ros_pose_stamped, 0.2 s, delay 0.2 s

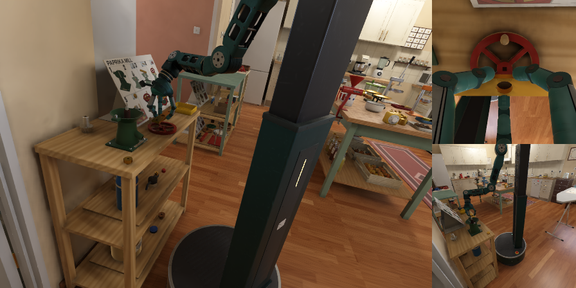R 453 114 71, 0 0 -100, 9 -100 0, 36, tips 0 -23 150, 19 11 150, -29 17 153. Base. Camera -400 632 438, 62 -66 -43, -67 -73 15
pose: {position: {x: 0.4528, y: 0.1140, z: 0.0708}, orientation: {x: -0.999, y: -0.046, z: 0.001, w: 0.001}}
gripper: {position: 0.0363}
thumb: {thumb_x: 0.0000, thumb_y: -0.0234, thumb_z: 0.1499}
index: {index_x: 0.0193, index_y: 0.0111, index_z: 0.1501}
middle: {middle_x: -0.0291, middle_y: 0.0168, middle_z: 0.1531}
base: {forward: 0.0000, left: 0.0000, turn_left: 0.000}

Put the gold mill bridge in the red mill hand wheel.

pose: {position: {x: 0.4527, y: 0.1132, z: 0.0467}, orientation: {x: -0.999, y: -0.045, z: 0.000, w: 0.001}}
gripper: {position: 0.0218}
thumb: {thumb_x: 0.0000, thumb_y: -0.0171, thumb_z: 0.1473}
index: {index_x: 0.0083, index_y: 0.0045, index_z: 0.1447}
middle: {middle_x: -0.0081, middle_y: 0.0044, middle_z: 0.1437}
base: {forward: 0.0001, left: 0.0000, turn_left: 0.000}
